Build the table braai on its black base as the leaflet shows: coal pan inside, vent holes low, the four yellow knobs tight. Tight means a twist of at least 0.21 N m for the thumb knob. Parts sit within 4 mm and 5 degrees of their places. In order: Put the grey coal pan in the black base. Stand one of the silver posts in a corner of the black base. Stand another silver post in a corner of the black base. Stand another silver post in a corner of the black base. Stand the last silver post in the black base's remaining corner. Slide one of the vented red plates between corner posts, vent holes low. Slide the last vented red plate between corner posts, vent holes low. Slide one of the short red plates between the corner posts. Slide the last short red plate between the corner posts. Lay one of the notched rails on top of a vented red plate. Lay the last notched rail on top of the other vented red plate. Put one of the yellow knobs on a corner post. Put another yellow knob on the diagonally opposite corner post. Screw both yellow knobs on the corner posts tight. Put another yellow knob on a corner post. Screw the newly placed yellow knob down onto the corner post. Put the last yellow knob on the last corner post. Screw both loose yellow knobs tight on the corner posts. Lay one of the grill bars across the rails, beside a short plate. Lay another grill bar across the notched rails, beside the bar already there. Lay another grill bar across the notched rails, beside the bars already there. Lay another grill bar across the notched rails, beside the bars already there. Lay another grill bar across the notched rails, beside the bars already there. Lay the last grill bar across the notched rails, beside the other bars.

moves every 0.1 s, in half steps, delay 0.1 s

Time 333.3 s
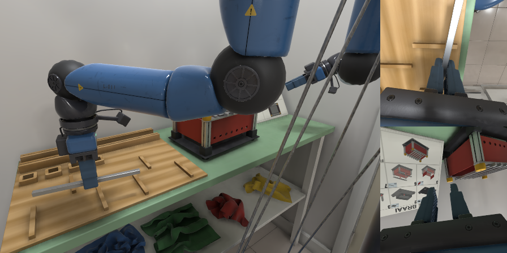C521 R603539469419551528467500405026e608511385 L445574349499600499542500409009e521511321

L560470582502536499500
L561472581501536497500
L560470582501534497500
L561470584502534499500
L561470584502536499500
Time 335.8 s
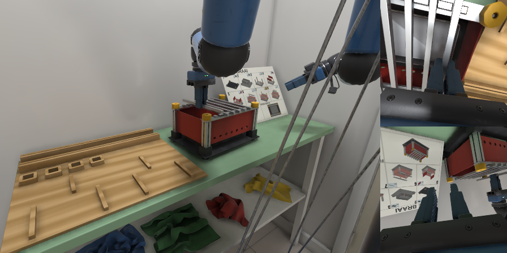C521 R603539469419551528467500405026e608511385 L511553437500600500422500438009e518503358

hold
L500508500
L500516500
L499520498
L499520498
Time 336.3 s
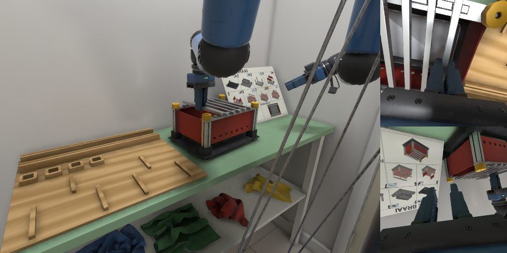C521 R603539469419551528467500405026e608511385 L511555437500600500422500438009e518503358

hold
hold
hold
L500504500498500501513
hold
hold
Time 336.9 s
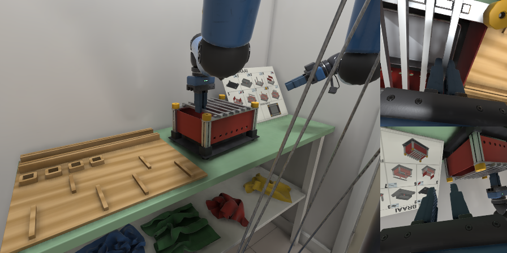C521 R603539469419551528467500405026e608511385 L511557437500600500422500438009e518503358

hold
L500496500
L499476498
L497458495
L494458483
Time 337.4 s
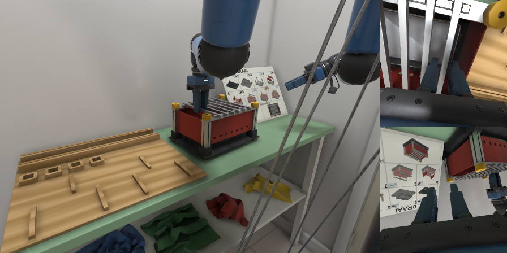C521 R603539469419551528467500405026e608511385 L511556437500600500422500438022e518503358

L486470469
L477484451
L468492433
L462494421500500500500
L462494416
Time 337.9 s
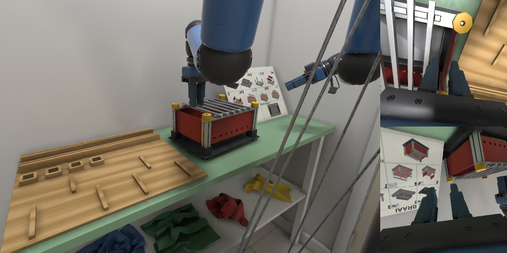C521 R603539469419551528468500405026e608511385 L506548426500600500422500438022e517506349

L462494416
L462494421
L469496435
L479498455
L490500476
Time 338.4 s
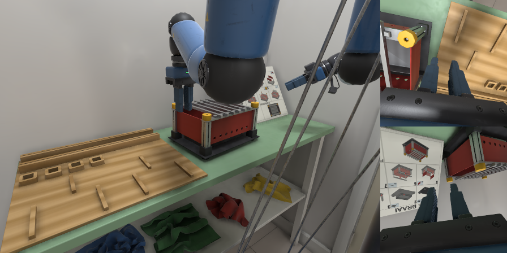C521 R603539469419551528468500405026e608511385 L496547405500600501422501438022e518510331

L496500493
hold
hold
L500500500
hold
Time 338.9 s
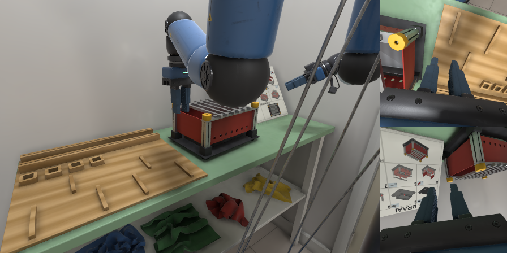C521 R603539469419551528467500405026e608511385 L494547402500600500422500438022e518510329

hold
hold
hold
hold
hold
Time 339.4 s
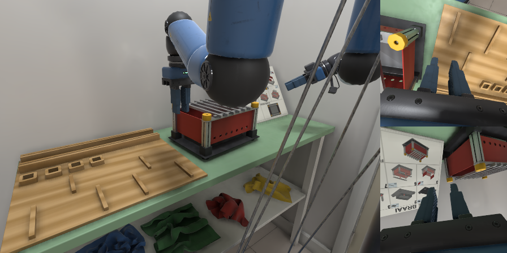C521 R603539469419551528467500405026e608511385 L494547402500600500422500438022e518510329

hold
hold
hold
hold
hold
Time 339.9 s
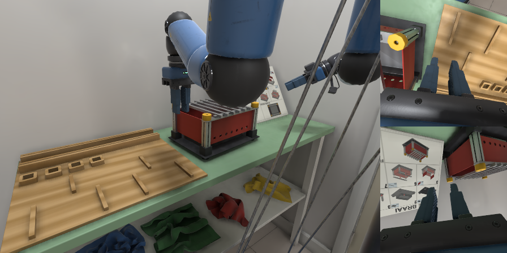C521 R603539469419551528467500405026e608511385 L494547402500600500422500438022e518510329

done
